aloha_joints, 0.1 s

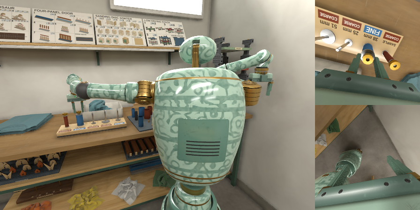R joints 110 -20 63 124 11 141 15, 319 -419 267, 0 0 -100, 0 -100 0, 110. L joints 67 92 -49 56 -133 118 132, 327 746 138, -1 0 -100, -47 88 0, 38. Torso joints 252. Base. Camera -638 124 445, 96 7 -26, 7 -100 -1
[1.167, 1.601, -0.854, 0.973, -2.323, 2.068, 2.312, 0.35, 1.921, -0.350, 1.095, 2.172, 0.184, 2.458, 0.258, 1.00, 0.252, 0.000, 0.000, 0.000]

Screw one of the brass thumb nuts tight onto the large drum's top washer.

[1.159, 1.608, -0.852, 0.982, -2.315, 2.059, 2.784, 0.20, 1.921, -0.350, 1.095, 2.172, 0.184, 2.458, 0.258, 1.00, 0.252, 0.000, 0.000, 0.000]
